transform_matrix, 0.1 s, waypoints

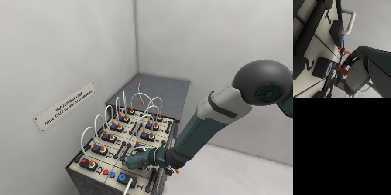R 602 395 901, 85 -3 -53, 8 99 7, 2, tips 18 33 107, 18 55 110, 7 45 63. Base. Camera 229 551 1479, 70 -47 -54, -57 -82 -1
matrix: -0.522 0.080 0.849 0.602 0.099 0.995 -0.033 0.395 -0.847 0.067 -0.527 0.901; gripper: 0.002; thumb: 0.018 0.033 0.107; index: 0.018 0.055 0.110; middle: 0.007 0.045 0.063
base: 0.000 0.000 0.000

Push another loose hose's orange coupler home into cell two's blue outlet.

matrix: -0.541 0.073 0.838 0.602 0.059 0.997 -0.048 0.395 -0.839 0.024 -0.544 0.899; gripper: 0.000; thumb: 0.020 0.056 0.091; index: 0.026 0.026 0.081
